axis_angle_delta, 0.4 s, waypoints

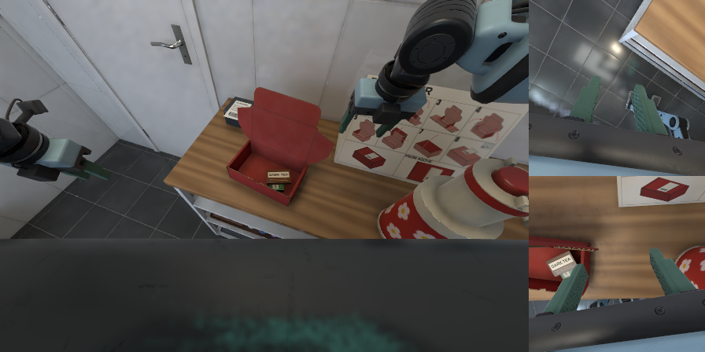R 482 -236 254, 21 -5 -98, -17 -99 1, 78. L 384 405 203, 21 -1 -98, 0 -100 1, 40. Base. Head 0 57. Camera 156 0 553, 54 0 -84, 0 -100 0

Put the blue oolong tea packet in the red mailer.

right position: 4.6 -9.4 5.1; rotation: -0.04 0.05 1.00 9.0; gripper: 6.7
left position: 0.0 0.0 0.0
base: 0.0 0.0 0.0
